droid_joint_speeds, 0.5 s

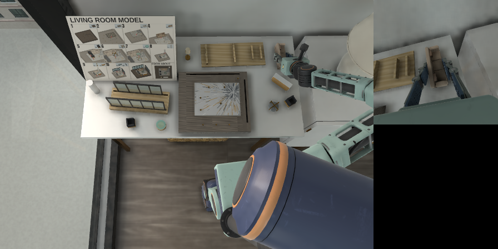R joints 72 79 46 108 13 -26 101, 583 -245 30, 69 -6 -72, -8 -100 0, 42. Torso joints 458. Base. Camera 0 270 1172, 26 -3 -96, -12 -99 0

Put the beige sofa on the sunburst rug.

[0.00, -0.07, 0.01, 0.04, 0.04, 0.01, 0.01, 0.78, 0.000, 0.000, 0.000, 0.000]
